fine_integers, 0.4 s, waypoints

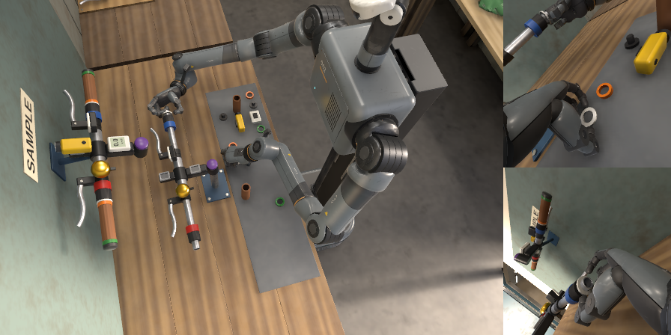R 593 -240 1016, -1 100 10, 99 0 10, 28, tips 17 15 108, 27 77 110, 6 43 72, -13 40 64. L 378 -76 853, 0 0 -100, -89 45 0, 25, tips 17 -18 108, 27 -75 109, 6 -44 75, -13 -41 66. Base. Camera 521 539 2210, -13 -39 -91, -97 25 3
59315,-24031,101576,-10838,-12103,-13298,2826,1705,1537,10778,2672,7697,10952,560,4329,7223,-1315,4015,6436,37822,-7628,85273,-16523,26702,-11,2506,1727,-1798,10802,2657,-7523,10910,560,-4386,7534,-1313,-4052,6649,0,0,0

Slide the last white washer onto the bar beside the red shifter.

59320,-24038,101570,-10835,-12103,-13299,2852,1715,1524,10778,2708,7716,10948,560,4389,7416,-1332,4021,6579,37830,-7640,85250,-16519,26699,-3,1749,1727,-2198,10802,2631,-6746,10904,560,-4386,7493,-1324,-4051,6659,-3,1,4
